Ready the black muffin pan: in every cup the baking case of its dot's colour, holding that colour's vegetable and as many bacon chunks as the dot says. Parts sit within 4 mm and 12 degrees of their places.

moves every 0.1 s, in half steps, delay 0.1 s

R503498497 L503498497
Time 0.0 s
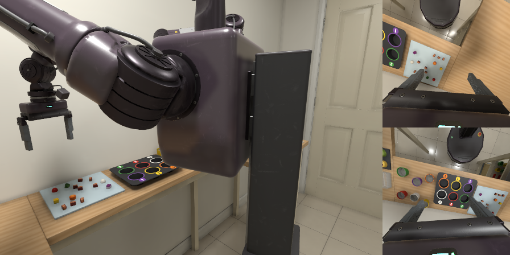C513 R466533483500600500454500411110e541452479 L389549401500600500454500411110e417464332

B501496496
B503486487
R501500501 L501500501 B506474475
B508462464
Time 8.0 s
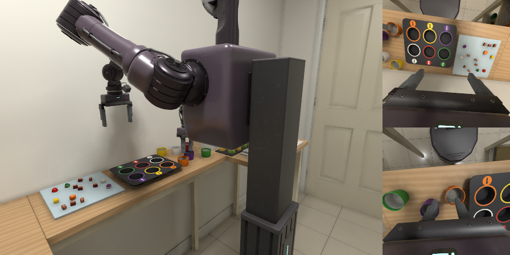C513 R490596508496600495430493428036e558500533 L416549471500600500433500426110e425464398

hold
hold
hold
R500512497
R498526496
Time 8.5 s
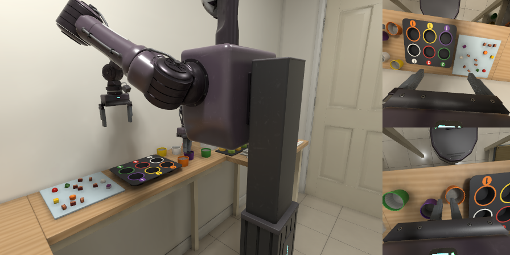C513 R490596508496600495430493429018e558500533 L416549471500600500433500426110e425464398

R498534496
R498534496501500501482
R498526496
R500516497
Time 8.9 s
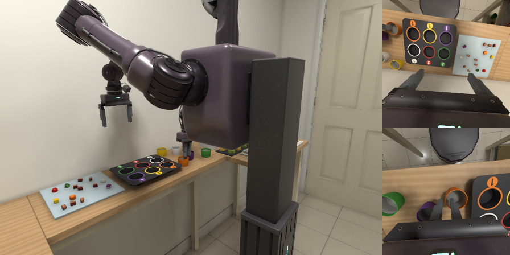C513 R489603508496600495430493429018e556503533 L416549471500600500433500426110e425464398

R501506499
hold
hold
hold
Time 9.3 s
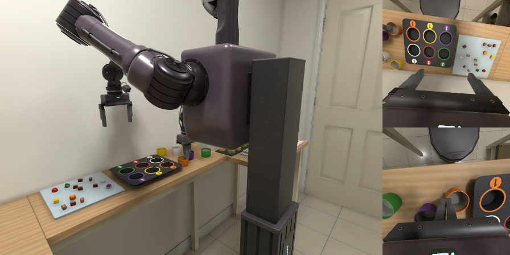C513 R489605508495600495430493429003e556504533 L416549471500600500433500426110e425464398

hold
R503494497 L497510492500500500460
R503482497 L491526480500500500460
R500464497 L478546454500500500460
R497454494e499478499 L460564426500502500500
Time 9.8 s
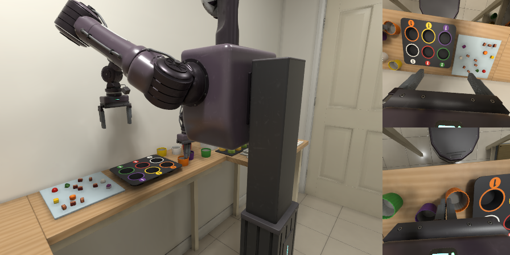C513 R490603508495600495430493429003e557504533 L415552470500600500433500426110e424465397

R488448486e490472499 L444582399500502500460
R477450478 L434594384501502501460e458556413
R455462463 L431598379503502500460e461576405
R442478450 L431600379501502499466e472582410
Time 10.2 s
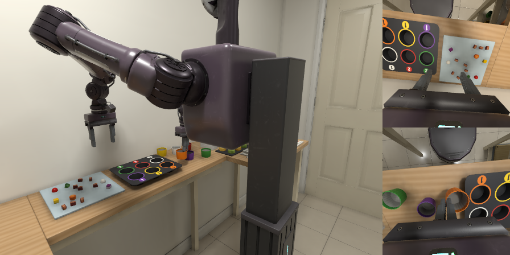C513 R487593506495600495430493429003e555499533 L403569450500600500432500427063e416474381

R437492448 L434594387500502500500e484576421
R442506450 L445588401499502501500e491572434
R458516463 L464574430e495560462
R477520478499500501500 L481560459e497546480
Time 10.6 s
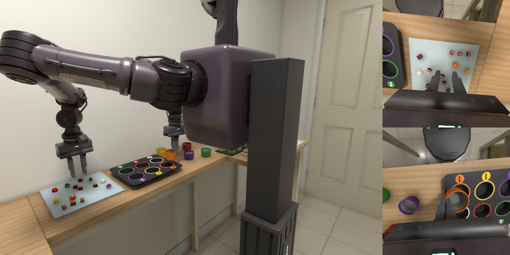C513 R473591495496600496430494429003e539498530 L389591426501600500430501428029e412491361

R493518493 L494538483
R503514500 L503520497
R504508501 L503506503
hold
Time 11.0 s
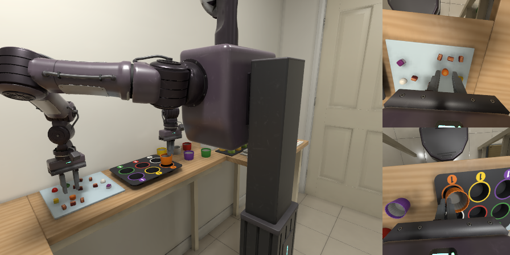C513 R470595492495600495430493429003e534501529 L386601420500600500430500428029e411498359

hold
hold
hold
R503498500
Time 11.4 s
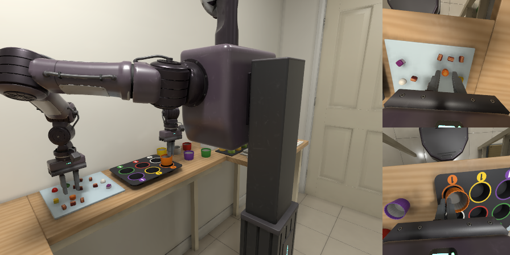C513 R470595492495600495430493429003e534501529 L386601420500600500430500428029e411498359

R504498501 L504496501
R506498503 L507496501
hold
hold
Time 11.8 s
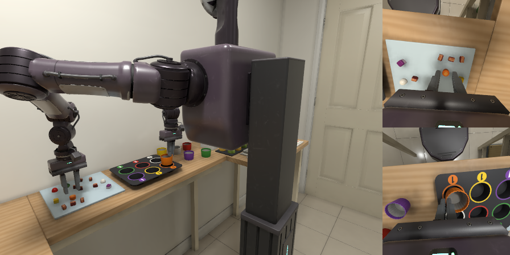C513 R470595493495600495430493429003e534501529 L386601420500600500430500428029e411498359

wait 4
R501506501 L503500500
R500516503 L503506500
R500526503 L503514500
R500530500 L501520501500502500497
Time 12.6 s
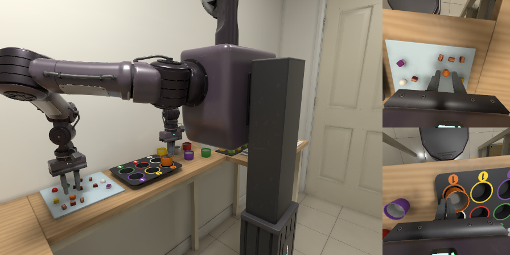C513 R470598493496600495430493429003e534503529 L386602420500600500430500428029e411499359

R500528500 L501522501
R503522500500500500511 L503522500
R504514498 L503514500
R503506500 L503508500
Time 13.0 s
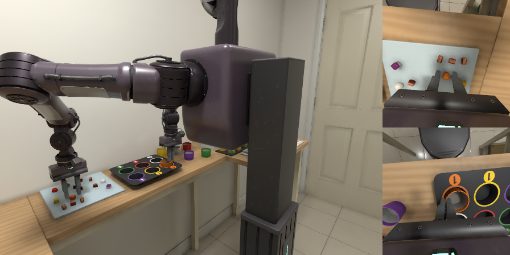C513 R470604493496600495430493429003e533505528 L386607421500600500430500429026e411501361

L503502500500500500497
hold
R503500500 L503498500501500501497
hold
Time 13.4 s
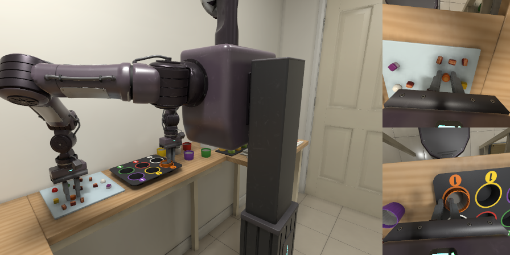C513 R469604493496600495430493429014e533506528 L386608421501600500430500429023e411501361

L503498500500500500497
hold
hold
L503498500500500500496
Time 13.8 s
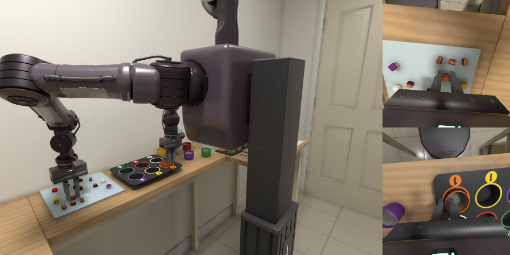C513 R470604493496600495430493429014e533506528 L386608421500600500430500429020e411501361

L503498500500500500509
R503496500 L503496500
R503488500 L504490498
R503476500 L506480500
R503464500e503476500 L507466504e500494503
